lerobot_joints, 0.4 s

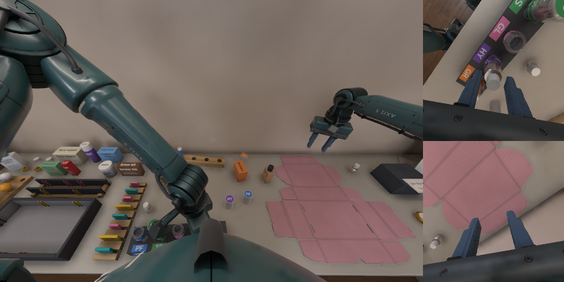R joints 91 57 -98 69 -87 83 -142, 535 -435 1007, 0 0 -100, 44 90 0, 42. L joints 118 6 -130 131 -91 45 -127, 264 43 960, 1 0 -100, 89 46 1, 36. Torso joints 472. Base. Head 0 41. Camera 114 0 1408, 75 0 -66, 0 -100 0
{"right_j1.pos": 90.8, "right_j2.pos": 56.5, "right_j3.pos": -97.5, "right_j4.pos": 68.7, "right_j5.pos": -87.4, "right_j6.pos": 83.5, "right_j7.pos": -141.6, "right_grip.pos": 38, "left_j1.pos": 118.1, "left_j2.pos": 5.5, "left_j3.pos": -130.4, "left_j4.pos": 130.5, "left_j5.pos": -90.6, "left_j6.pos": 44.6, "left_j7.pos": -127.1, "left_grip.pos": 33, "t1.pos": 472.3, "forward.pos": 0.0, "left.pos": 0.0, "turn_left.pos": 0.0, "pan.pos": -0.1, "tilt.pos": 41.4}

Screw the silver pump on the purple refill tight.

{"right_j1.pos": 90.8, "right_j2.pos": 56.5, "right_j3.pos": -97.5, "right_j4.pos": 68.7, "right_j5.pos": -87.4, "right_j6.pos": 83.6, "right_j7.pos": -141.6, "right_grip.pos": 38, "left_j1.pos": 118.1, "left_j2.pos": 5.6, "left_j3.pos": -130.3, "left_j4.pos": 130.5, "left_j5.pos": -89.8, "left_j6.pos": 44.8, "left_j7.pos": -76.6, "left_grip.pos": 23, "t1.pos": 471.3, "forward.pos": 0.0, "left.pos": 0.0, "turn_left.pos": 0.0, "pan.pos": -0.1, "tilt.pos": 41.3}
